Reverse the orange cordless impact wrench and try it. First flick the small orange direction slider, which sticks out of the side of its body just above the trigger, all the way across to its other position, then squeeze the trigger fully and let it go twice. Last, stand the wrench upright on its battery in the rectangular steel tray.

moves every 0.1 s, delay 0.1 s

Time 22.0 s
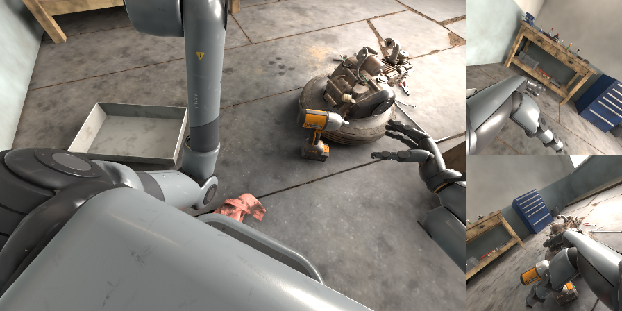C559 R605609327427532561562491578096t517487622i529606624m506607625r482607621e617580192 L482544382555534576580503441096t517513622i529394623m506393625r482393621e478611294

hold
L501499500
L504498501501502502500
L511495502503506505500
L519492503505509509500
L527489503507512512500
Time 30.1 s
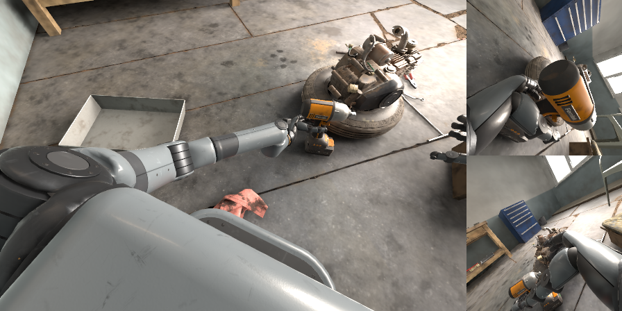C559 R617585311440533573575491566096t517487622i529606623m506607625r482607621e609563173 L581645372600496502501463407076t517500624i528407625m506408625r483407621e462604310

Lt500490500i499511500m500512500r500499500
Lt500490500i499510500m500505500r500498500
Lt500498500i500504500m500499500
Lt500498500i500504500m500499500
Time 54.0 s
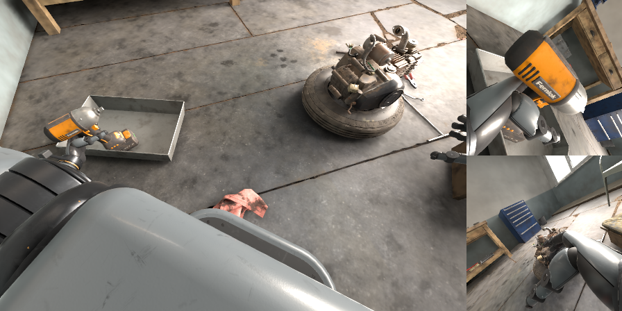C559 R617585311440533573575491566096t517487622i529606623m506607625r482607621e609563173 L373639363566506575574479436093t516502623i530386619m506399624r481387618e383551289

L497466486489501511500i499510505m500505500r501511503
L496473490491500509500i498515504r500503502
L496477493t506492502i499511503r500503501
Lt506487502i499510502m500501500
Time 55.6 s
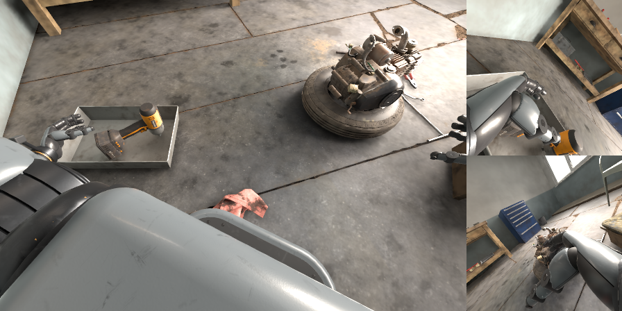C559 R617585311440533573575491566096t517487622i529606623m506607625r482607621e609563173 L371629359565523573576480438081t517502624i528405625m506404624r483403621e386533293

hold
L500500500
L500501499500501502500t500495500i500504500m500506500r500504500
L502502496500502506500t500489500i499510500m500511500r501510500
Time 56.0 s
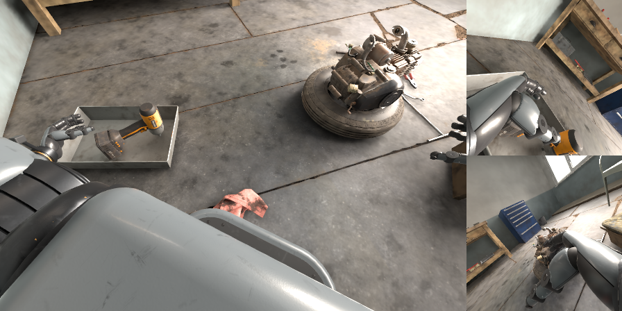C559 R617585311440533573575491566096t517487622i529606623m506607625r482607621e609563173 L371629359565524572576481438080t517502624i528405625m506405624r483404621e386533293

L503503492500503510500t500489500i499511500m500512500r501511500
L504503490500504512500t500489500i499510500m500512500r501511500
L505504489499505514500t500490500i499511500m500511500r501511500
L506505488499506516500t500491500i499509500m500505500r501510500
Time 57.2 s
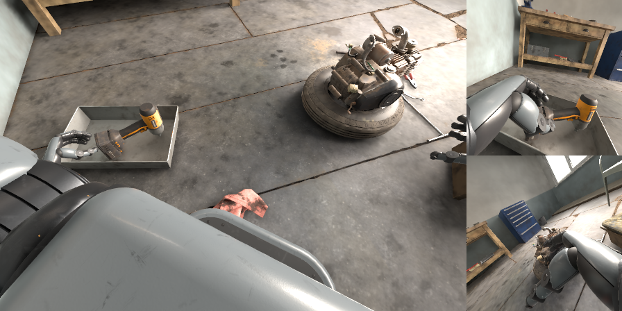C559 R617585311440533573575491566096t517487622i529606623m506607625r482607621e609563173 L378637342548566558556528422039t517481623i526426625m506425624r485425621e387529293

L507506487499506516500
L507506487499506516500
L507506487500506517500
L508506486500506517500
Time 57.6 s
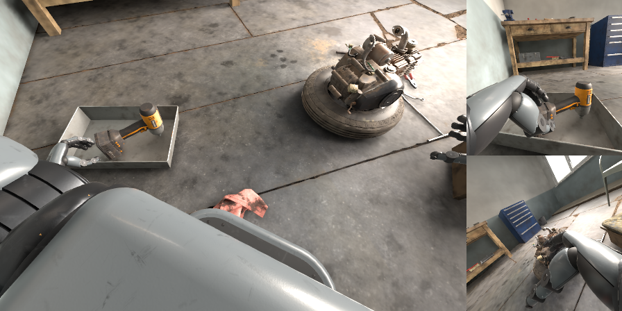C559 R617585311440533573575491566096t517487622i529606623m506607625r482607621e609563173 L380640337535577554540540417040t517481623i526425625m506425625r485425621e387529293

L508506486499506517500
L507506487499506517500
L507507487500506517500
L508507487500506517500
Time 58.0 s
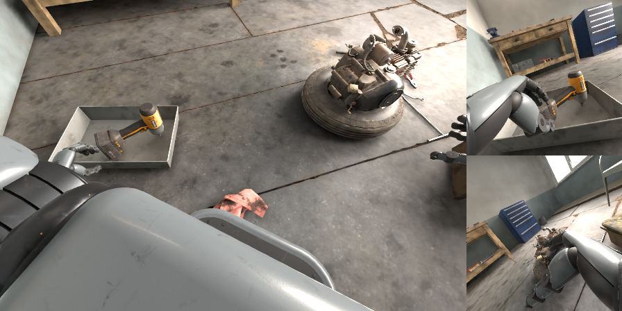C559 R617585311440533573575491566096t517487622i529606623m506607625r482607621e609563173 L383643331519584551521548415040t517481623i526425625m506425625r485425621e387529293

L508509486499506517500
L507512487499506516500
L506521490500505513500
L504533496500503508500
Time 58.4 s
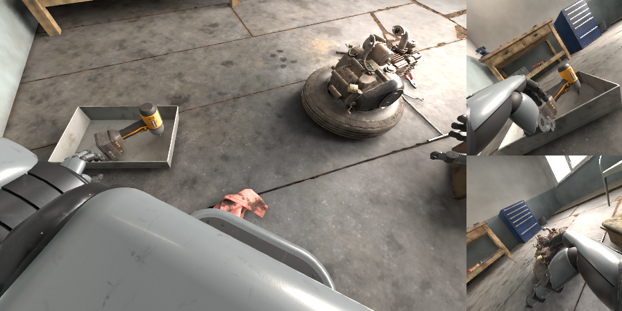C559 R617585311440532573575491566096t517487622i529606623m506607625r482607621e609563173 L385649325503587550502550413040t517481623i526425625m506425625r485425621e385533292

L502541501500501504500
L501541504
L500538504
L500533503
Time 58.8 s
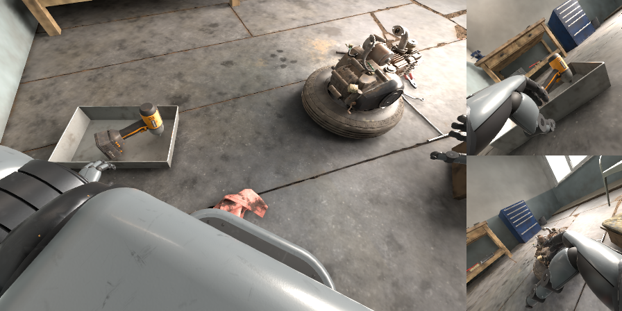C559 R617585311440533573575491566096t517487622i529606623m506607625r482607621e609563173 L386666326500586550500550414040t517481623i526425625m506425625r485425621e381550287

L500527503
L500521502
L500514501
hold
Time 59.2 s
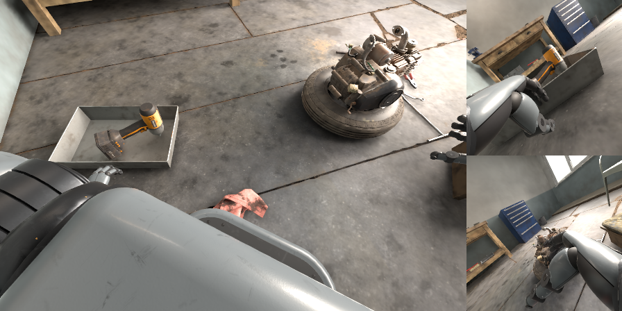C559 R617585311440533573575491566096t517487622i529606623m506607625r482607621e609563173 L386676327501587550500550413040t517481623i526425625m506425625r485425621e381559284

L500501500
hold
hold
L501499504
L502499508
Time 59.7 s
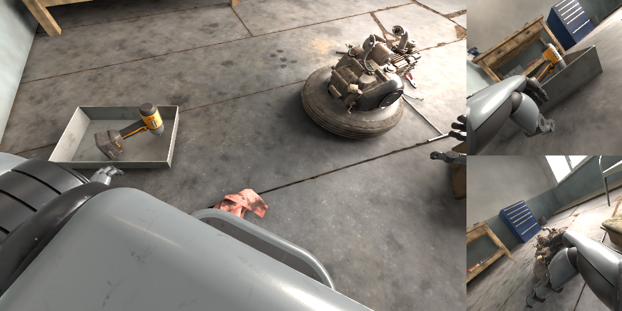C559 R617585311440533573575491566096t517487622i529606623m506607625r482607621e609563173 L386676327500587550500550413040t517481623i526425625m506425625r485425621e381559284

L502499511
L502500510
L502500510
L503500510
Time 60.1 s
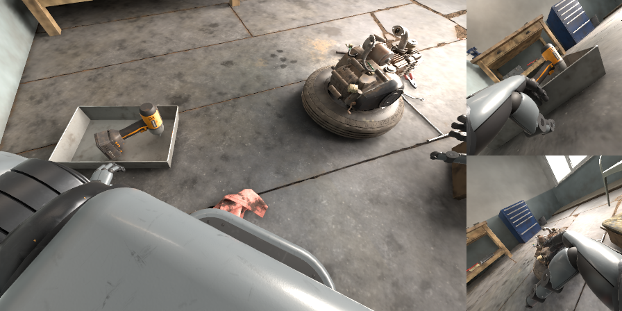C559 R617585311440533573575491566096t517487622i529606623m506607625r482607621e609563173 L387676331500587550500550413040t517481623i526425625m506425625r485425621e382559285

L503499511
L502499510
L503499512
L503500514m500494501
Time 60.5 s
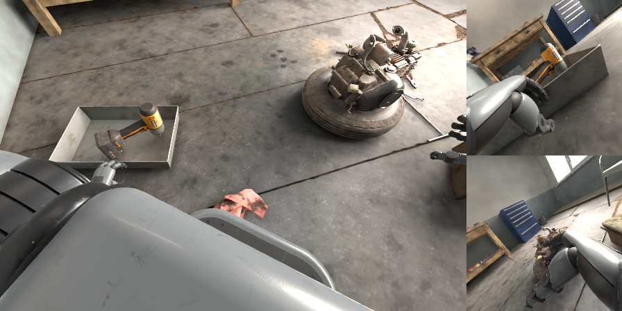C559 R617585311440533573575491566096t517487622i529606623m506607625r482607621e609563173 L388676334500587550500550413037t517481623i526425625m506431623r485425621e382559286

L504501517m500491502
L505501519499501500500m500488503r500498500
L505500521m500486503r500497500
L505499518m500485503
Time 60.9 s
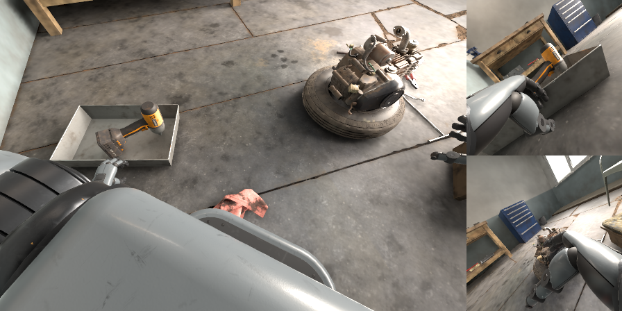C559 R617585310440533573575491565096t517487622i529606623m506607625r482607621e609563173 L389676340500586550500550414037t517481623i526425625m506430624r485425621e382560287

L504498515m500486502
L503498515m500486502
L502497515r500501500
L503497515m500486501e503498508
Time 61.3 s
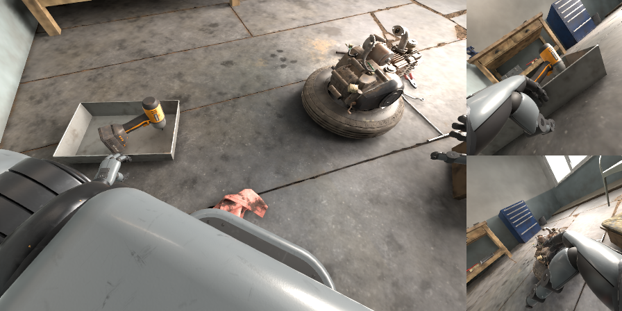C559 R617585311440533573575491566096t517487622i529606623m506607625r482607621e609563173 L390677343500587550501550413038t517481623i526425625m506427625r485424621e383560288

L503497514
L503497513
Lm500487500
L501496507
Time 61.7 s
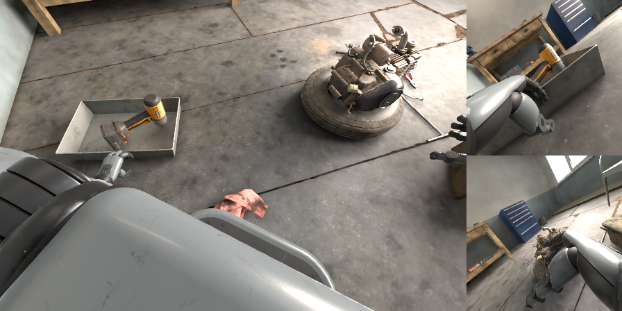C559 R617585311440533573575491566096t517487622i529606623m506607625r482607621e609563173 L391677346500587549501549413039t517481623i526425625m506425625r485425621e384560290

hold
hold
L500491501
L500485496
L500478493
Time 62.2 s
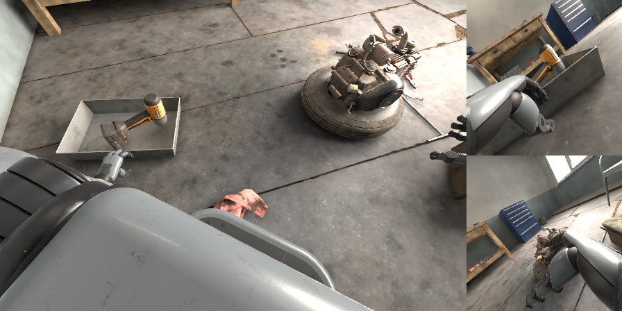C559 R617585311440533573575491566096t517487622i529606623m506607625r482607621e609563173 L391674345500587550500550413042t517481623i526425625m506420625r485425621e383557290

L500476492m500494501
L500485492m500507500e498483498
L500495496m500510500e496495491
Lm500509499e495502487
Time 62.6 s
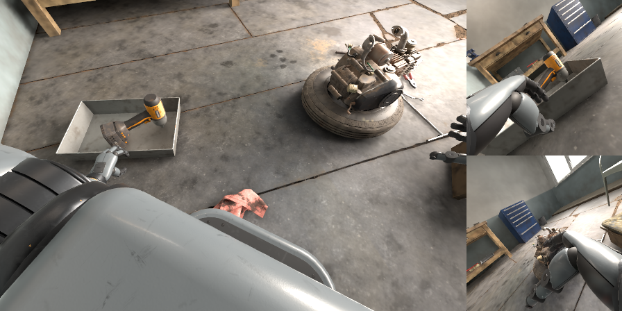C559 R617585311440533573575491566096t517487622i529606623m506607625r482607621e609564173 L391668343500587550500550413042t517481623i526425625m506420625r485425621e382551289

Lm500505499e495503486
Le495501486
L500500500e495501485
Le495503483
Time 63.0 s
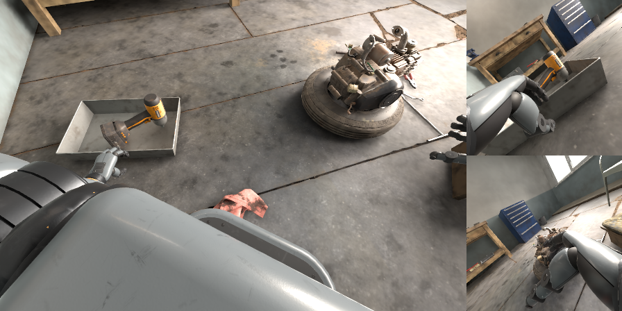C559 R617585311440533573575491566096t517487622i529606623m506607625r482607621e609564173 L391667343500587550500550413040t517482623i526425625m506425624r485425621e380552283

L500492500t500506500i501494500m500495500r499494500
L500476499t500511500i501489500m500489500r499489500
L501462499t500516500i502484500m500484500r499485500
L501457500t500518500i502483500m500483500r498483500
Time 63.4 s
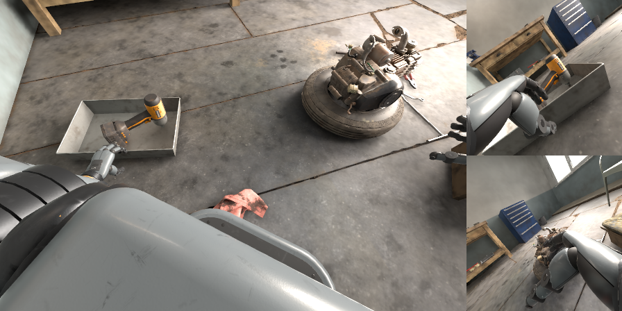C559 R617586311440533573575491566096t517487622i529606623m506607625r482607621e609564173 L391656342500587550500550413065t517494623i527412625m506412625r484412621e381542285

L502460508500497500500i501487500m500487500r499487500
L504465520501493500500
L506472530502490500500
L507478537503489500500
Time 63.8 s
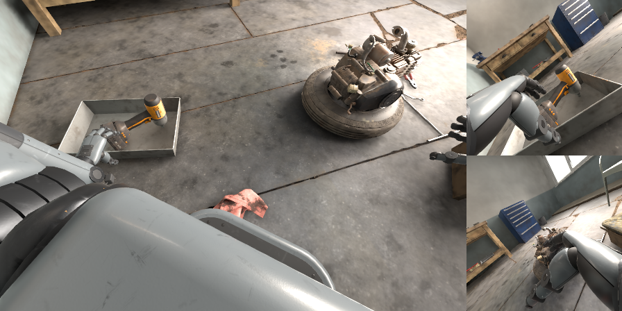C559 R617586311440533573575491566096t517487622i529606623m506607625r482607621e609564173 L393643350496586551508551414086t517504623i528402625m506402625r483402621e390527297

L508483539503488500500
L510486540503486501500
L509490535503487501500
L506498524502491500500
